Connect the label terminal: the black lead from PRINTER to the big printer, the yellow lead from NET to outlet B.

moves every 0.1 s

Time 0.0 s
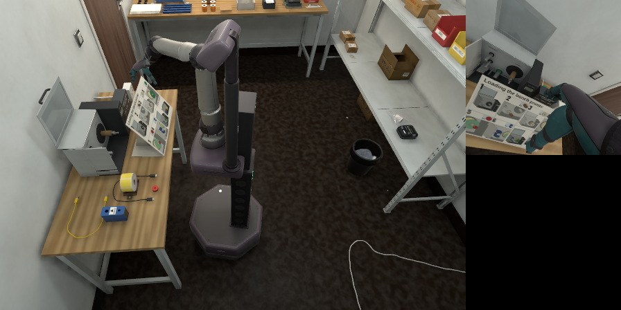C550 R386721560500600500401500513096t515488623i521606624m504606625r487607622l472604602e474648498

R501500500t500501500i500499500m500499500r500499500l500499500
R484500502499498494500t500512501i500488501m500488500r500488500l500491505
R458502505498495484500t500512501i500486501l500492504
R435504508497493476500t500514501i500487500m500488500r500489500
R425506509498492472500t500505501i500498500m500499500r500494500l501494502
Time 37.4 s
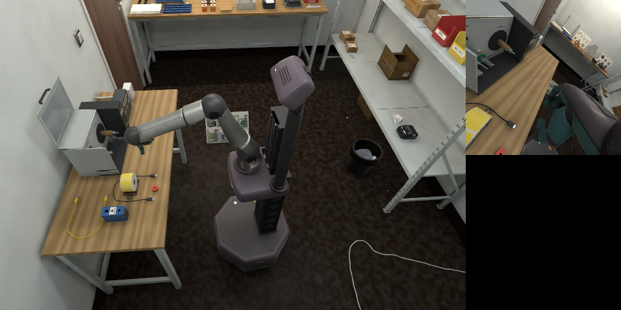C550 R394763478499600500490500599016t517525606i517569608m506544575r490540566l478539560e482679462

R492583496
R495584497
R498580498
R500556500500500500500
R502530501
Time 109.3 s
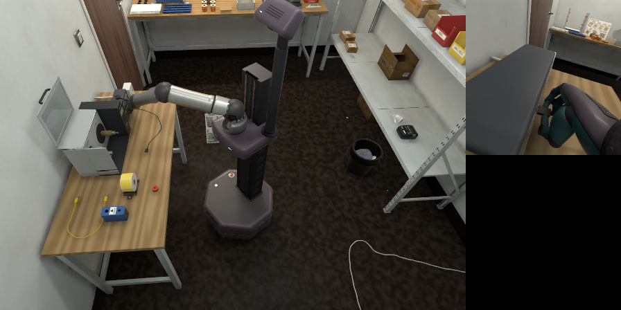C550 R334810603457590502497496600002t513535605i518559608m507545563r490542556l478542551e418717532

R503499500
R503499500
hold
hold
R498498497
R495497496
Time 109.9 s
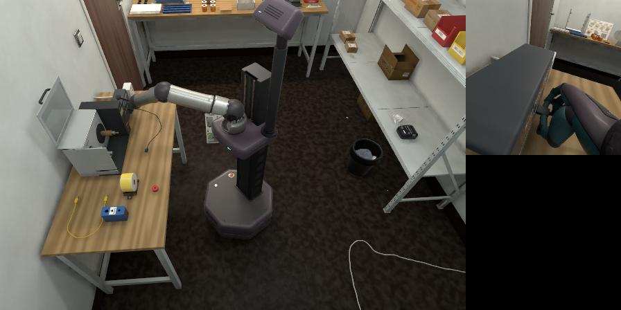C550 R334811603457590502495496600003t515534606i519559608m507545563r490542556l478542551e419716531

R493497495
R492497494
R492496494
R491496494
hold
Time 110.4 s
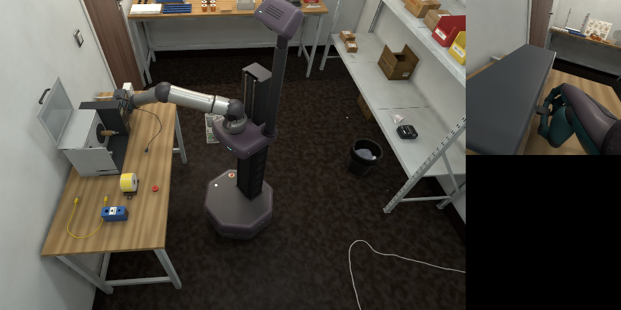C550 R334811603457590502496496600003t514534605i519559608m507545563r490542556l478542551e419717531

hold
hold
R497498498
R501499500
R502499500
hold
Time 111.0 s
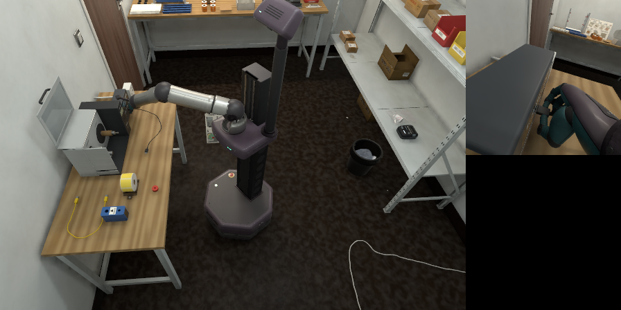C550 R334811603457590502496496600003t515534605i519559608m507545563r490542556l478542551e419716531

hold
hold
Rt503515492i503484490
Rt501505498i501494498
Rt500499500i500501500
Rt500497500i500502500
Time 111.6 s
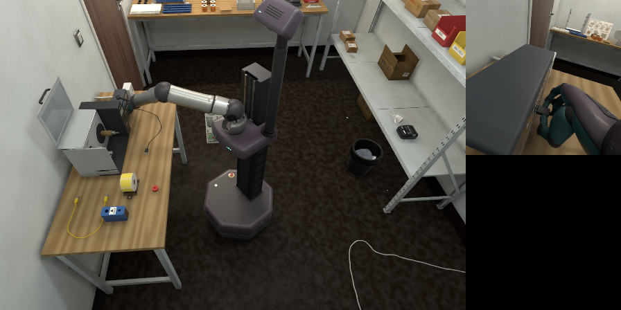C550 R334810603457590502496496600004t515534606i518561609m507545563r490542556l478542551e419716531

Rt500495500i499504499
Rt500495501i500503499
Rt500498500
Rt501500500i500502500m500499504r500498502l500499501
Rt502500500m500499507r500498506l501498505
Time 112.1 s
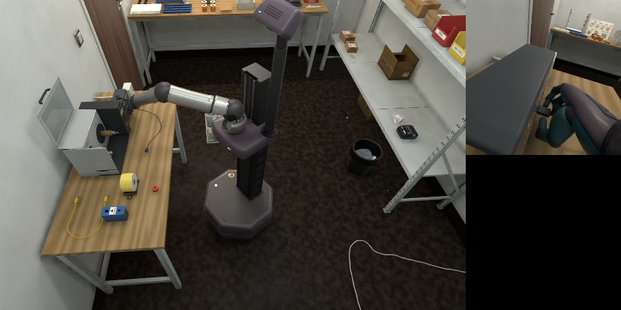C550 R334811603457590502495496600011t515529606i518565608m507544565r490541557l478541551e419716531

Rm500499507l501499504
Rm499500506l501499503
Rt501500500m499500504r500500502l501498503
Rm500500503r500500502
Rr500500502l500499502
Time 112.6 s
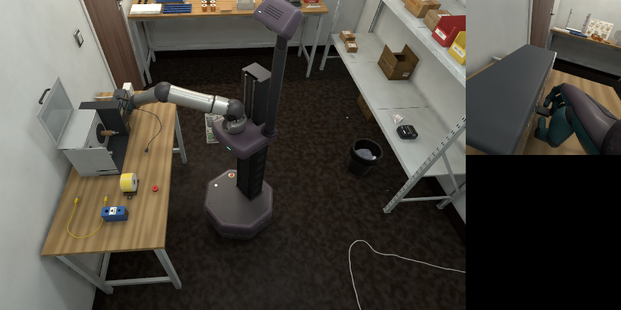C550 R334810603457590502495496600011t517529606i518566608m506543573r490540563l479538557e419716531

Rr500500502
R503492500t500496500i499503500m500501502r500500502l500501501
R508480501
R517464499500499500500l500501501
R528451496500497500500l500500501
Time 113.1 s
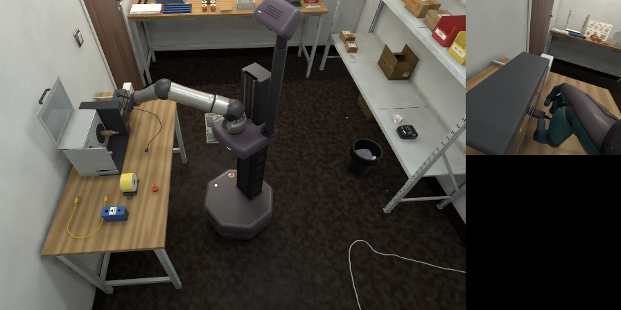C550 R337804603457590501495496600017t517525606i517569608m506544575r490540566l479539559e420711530

R536453483500489500500m500500499
R539466464499477501500
R537483447499467501500
R533495437498461501500
R530501433498459501500e530463520
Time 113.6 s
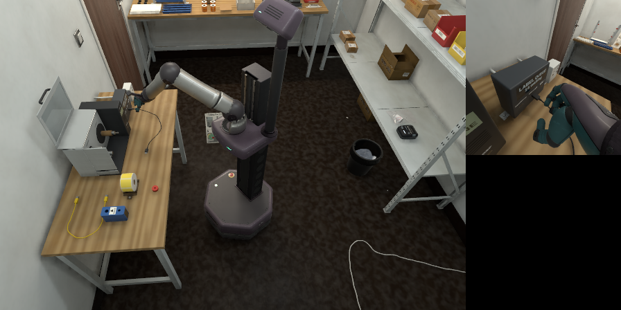C550 R351793586459590485459497591017t517525606i517569608m506544574r490540566l478539559e432687528

R528504432498459501500
R527504431498458500500
R527505430497458500500
R527504431497458500500
R527505431497458500500
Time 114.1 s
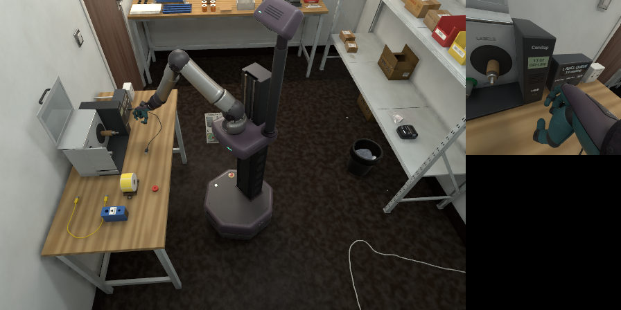C550 R363795557475589462415498553017t517525606i517569608m506544574r490540566l478539559e441678538

R526506431497458500500e507497513
R526509431497458499500
R523521440498463499500
R518540454498472499500
R512545472499483499500
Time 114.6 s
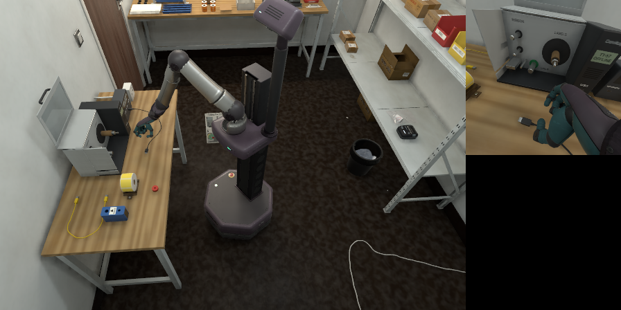C550 R374804532498588453400500504017t517525606i517569608m506544574r490540566l478539559e440680542

R506533486499491499500
hold
hold
hold
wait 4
R500500501
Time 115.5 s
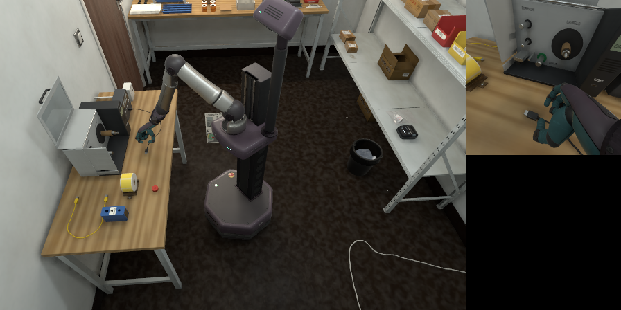C550 R374810529501588452400501499017t517525606i517569608m506544574r490540566l478539559e436686543

hold
hold
R501499500
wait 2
R502509495500502501500
R501518491500503501500
